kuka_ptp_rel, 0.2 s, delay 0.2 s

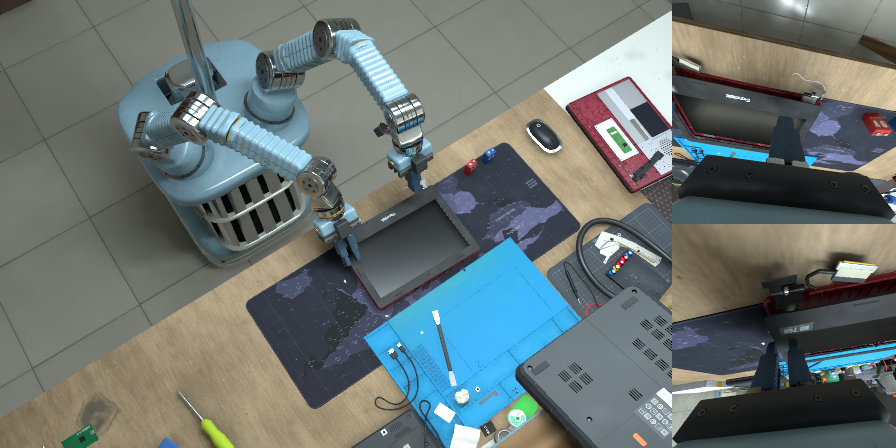R joints -44 42 -22 64 -27 50 39, 685 17 798, 65 -2 -76, 3 100 0, 16. L joints -10 28 2 56 -24 80 9, 633 237 846, 34 0 -94, 0 100 0, 0. Torso joints 250. Camera 1147 -345 2291, -34 23 -91, 56 83 1

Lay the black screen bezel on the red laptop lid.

R: PTP_REL {A1 0.00, A2 0.04, A3 -0.17, A4 0.86, A5 -0.17, A6 -0.86, A7 0.38}
R: GRIP(0.0)
L: GRIP(0.2)
